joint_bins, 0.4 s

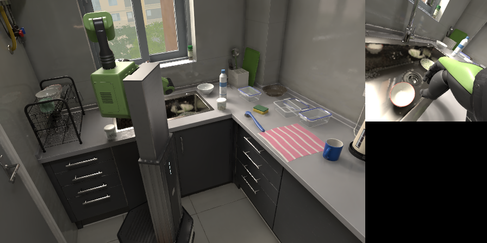R joints -43 47 128 -112 146, 152 -448 872, 5 -23 -97, -48 -86 18, 23, tips 15 27 125, 21 66 126, 4 66 125, -13 66 122. Torso joints 777. Base. Camera -541 953 1710, 23 -83 -51, -97 -22 -8

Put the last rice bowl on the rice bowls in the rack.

187 99 54 147 81 61 128 128 128 128 128 128 128 128 128 128 128 128 128 128 128 128
